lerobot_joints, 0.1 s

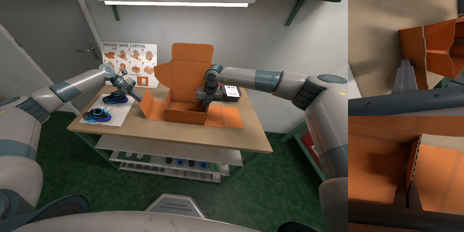R joints 88 28 -96 92 -92 82 -114, 639 -125 17, 0 0 -100, -3 -100 0, 3. L joints 70 51 -73 83 116 -72 22, 654 243 49, -2 -66 -75, -3 -75 66, 0. Torso joints 675. Base. Head 6 49. Camera 131 10 547, 66 6 -75, 10 -100 0
{"right_j1.pos": 87.9, "right_j2.pos": 28.2, "right_j3.pos": -96.5, "right_j4.pos": 92.3, "right_j5.pos": -92.3, "right_j6.pos": 82.5, "right_j7.pos": -113.8, "right_grip.pos": 2, "left_j1.pos": 70.4, "left_j2.pos": 51.2, "left_j3.pos": -72.7, "left_j4.pos": 83.1, "left_j5.pos": 115.6, "left_j6.pos": -71.8, "left_j7.pos": 21.9, "left_grip.pos": 0, "t1.pos": 674.6, "forward.pos": 0.0, "left.pos": 0.0, "turn_left.pos": 0.0, "pan.pos": 5.6, "tilt.pos": 48.7}

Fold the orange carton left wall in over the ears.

{"right_j1.pos": 87.2, "right_j2.pos": 28.1, "right_j3.pos": -96.9, "right_j4.pos": 92.0, "right_j5.pos": -92.8, "right_j6.pos": 82.0, "right_j7.pos": -113.8, "right_grip.pos": 0, "left_j1.pos": 70.8, "left_j2.pos": 49.7, "left_j3.pos": -75.4, "left_j4.pos": 83.9, "left_j5.pos": 110.1, "left_j6.pos": -71.1, "left_j7.pos": 25.0, "left_grip.pos": 0, "t1.pos": 674.0, "forward.pos": 0.0, "left.pos": 0.1, "turn_left.pos": 0.0, "pan.pos": 5.7, "tilt.pos": 48.7}
